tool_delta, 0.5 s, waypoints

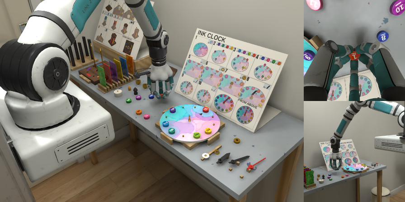R -9 672 1061, 1 100 0, 59 0 81, 18, tips 0 -17 145, 16 -5 145, 10 14 145, -10 14 145, -16 -5 145. Base. Camera 721, -4 55 83, 100 7 0

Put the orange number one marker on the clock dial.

R317492484501501487485t500522486i470510477m482475477r519475477l529511477 B500500500
